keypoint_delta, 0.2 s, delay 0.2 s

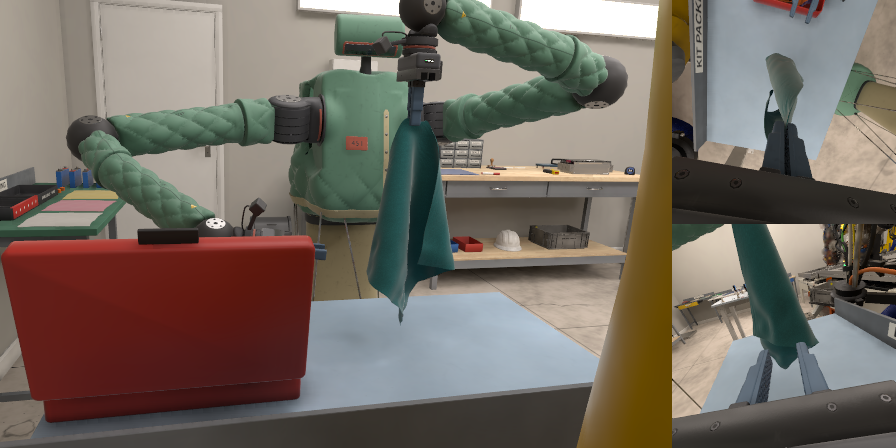R -22 284 977, 99 10 12, 12 0 -99, 30. L 155 16 1016, 0 100 0, -21 0 98, 2. Base. Camera 504, 1 22 97, 100 -4 0

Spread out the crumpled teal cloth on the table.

R500500500 L500500500501500496499500504 B500500500
